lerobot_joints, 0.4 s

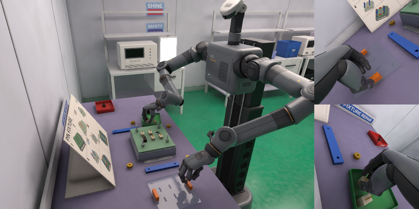R joints 52 41 -83 112 25 -110 135, 507 -125 882, 9 -12 -99, 60 -79 14, 14, tips 17 30 124, 25 61 125, 6 61 125, -13 40 66. L joints -8 88 -27 114 28 -24 59, 514 410 902, 13 -1 -99, -99 6 -13, 24, tips 17 -27 124, 25 -67 124, 6 -67 124, -13 -41 66. Torso joints 709. Camera 862 953 1521, -32 -84 -43, -93 36 0
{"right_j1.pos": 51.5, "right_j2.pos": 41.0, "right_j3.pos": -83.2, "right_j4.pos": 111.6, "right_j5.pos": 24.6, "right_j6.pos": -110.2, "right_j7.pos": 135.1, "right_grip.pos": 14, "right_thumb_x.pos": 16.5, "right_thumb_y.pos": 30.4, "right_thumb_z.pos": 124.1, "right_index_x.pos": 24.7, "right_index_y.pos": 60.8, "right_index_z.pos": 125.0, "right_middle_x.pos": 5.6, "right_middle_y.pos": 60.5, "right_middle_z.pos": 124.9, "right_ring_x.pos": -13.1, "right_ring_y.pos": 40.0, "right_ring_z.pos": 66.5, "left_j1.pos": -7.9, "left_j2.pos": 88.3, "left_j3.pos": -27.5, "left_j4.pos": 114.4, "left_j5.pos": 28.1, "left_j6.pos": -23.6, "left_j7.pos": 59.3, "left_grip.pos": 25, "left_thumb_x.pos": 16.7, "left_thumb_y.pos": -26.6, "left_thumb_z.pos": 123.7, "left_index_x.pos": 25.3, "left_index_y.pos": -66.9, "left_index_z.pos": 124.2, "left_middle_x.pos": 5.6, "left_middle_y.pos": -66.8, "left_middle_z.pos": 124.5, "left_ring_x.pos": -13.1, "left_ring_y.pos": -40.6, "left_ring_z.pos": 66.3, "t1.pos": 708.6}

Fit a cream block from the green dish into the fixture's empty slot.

{"right_j1.pos": 52.2, "right_j2.pos": 41.4, "right_j3.pos": -82.3, "right_j4.pos": 113.3, "right_j5.pos": 25.1, "right_j6.pos": -111.2, "right_j7.pos": 133.9, "right_grip.pos": 0, "right_thumb_x.pos": 18.8, "right_thumb_y.pos": 48.5, "right_thumb_z.pos": 118.7, "right_index_x.pos": 23.8, "right_index_y.pos": 53.5, "right_index_z.pos": 121.7, "right_middle_x.pos": 5.6, "right_middle_y.pos": 51.2, "right_middle_z.pos": 120.8, "right_ring_x.pos": -13.1, "right_ring_y.pos": 40.1, "right_ring_z.pos": 61.9, "left_j1.pos": -8.0, "left_j2.pos": 88.3, "left_j3.pos": -27.4, "left_j4.pos": 114.4, "left_j5.pos": 28.0, "left_j6.pos": -23.6, "left_j7.pos": 59.4, "left_grip.pos": 25, "left_thumb_x.pos": 16.6, "left_thumb_y.pos": -26.9, "left_thumb_z.pos": 123.6, "left_index_x.pos": 25.2, "left_index_y.pos": -67.3, "left_index_z.pos": 124.2, "left_middle_x.pos": 5.6, "left_middle_y.pos": -66.7, "left_middle_z.pos": 124.5, "left_ring_x.pos": -13.4, "left_ring_y.pos": -40.7, "left_ring_z.pos": 65.8, "t1.pos": 708.6}
